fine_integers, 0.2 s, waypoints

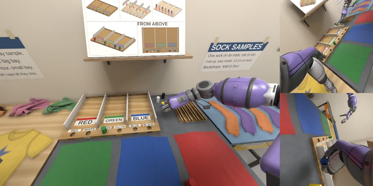R 454 -369 89, 59 10 -80, -3 99 10, 18, tips 16 29 124, 24 63 125, 7 62 125, -10 42 57. L 400 300 202, 0 0 -100, -64 77 0, 96, tips 15 12 123, 21 -106 124, 4 -106 125, -13 -107 122. Base. Head -28 36. Camera 174 -41 493, 71 -38 -59, -47 -88 0
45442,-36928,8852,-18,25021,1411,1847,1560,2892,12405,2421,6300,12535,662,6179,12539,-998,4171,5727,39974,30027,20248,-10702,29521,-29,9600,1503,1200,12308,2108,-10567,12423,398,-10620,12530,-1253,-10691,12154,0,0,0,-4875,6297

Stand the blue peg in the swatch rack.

44986,-36574,9273,1234,25849,1297,313,1622,3642,12214,2272,5906,12430,634,5719,12327,-998,4249,5733,39978,30005,20226,-10702,29522,-28,9600,1502,1196,12309,2111,-10564,12424,396,-10617,12530,-1255,-10692,12153,8,0,0,-4868,6288
